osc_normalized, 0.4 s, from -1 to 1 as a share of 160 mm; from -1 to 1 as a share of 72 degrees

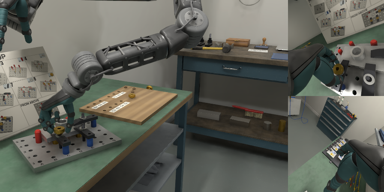R 634 -47 370, 0 0 -100, 100 0 0, 96, tips 15 -12 123, 21 106 124, 4 106 125, -13 107 122. L 483 -37 87, 0 2 -100, -9 100 2, 34, tips 17 -23 124, 24 -73 126, 7 -72 125, -10 -40 58. Base. Camera 1221 390 471, -92 -21 -32, -22 97 1

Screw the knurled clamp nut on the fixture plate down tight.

[0.000, 0.000, 0.000, 0.000, 0.000, 0.000, -1.00, 0.000, 0.000, 0.000, 0.000, 0.000, 0.000, 0.000, 0.000, 0.000, 0.000, 0.000, 0.000, -0.010, -0.003, -0.003, -0.001, -0.008, 0.470, 0.24, -0.004, 0.010, 0.000, -0.001, 0.006, -0.001, 0.000, 0.000, 0.000, 0.000, 0.000, 0.031, 0.000, 0.000, 0.000]
